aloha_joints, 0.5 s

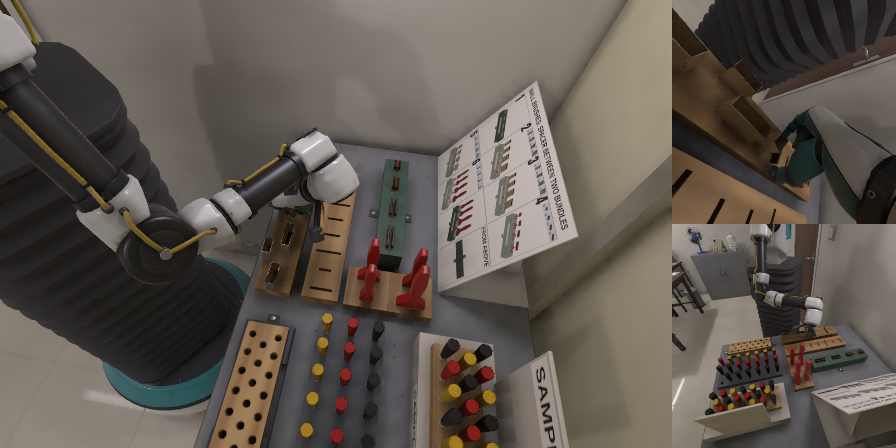R joints 1 27 91 69 -97 -129, 336 -274 18, 30 22 -93, -57 82 0, 34, tips 15 13 125, 15 81 125, 7 44 74, -10 40 66, -22 39 59. Torso joints 450. Base. Camera 14 -706 704, 43 39 -81, 70 -71 3
[0.010, 0.479, 1.592, 1.212, -1.687, -2.243, 0.35, 0.015, 0.013, 0.125, 0.015, 0.081, 0.125, 0.007, 0.044, 0.074, -0.010, 0.040, 0.066, -0.022, 0.039, 0.059, 0.450, 0.000, 0.000, 0.000]

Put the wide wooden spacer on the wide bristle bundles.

[0.009, 0.479, 1.589, 1.209, -1.685, -2.247, 0.23, 0.016, 0.023, 0.124, 0.016, 0.070, 0.124, 0.007, 0.044, 0.073, -0.010, 0.040, 0.065, -0.021, 0.040, 0.058, 0.450, 0.000, 0.000, 0.000]
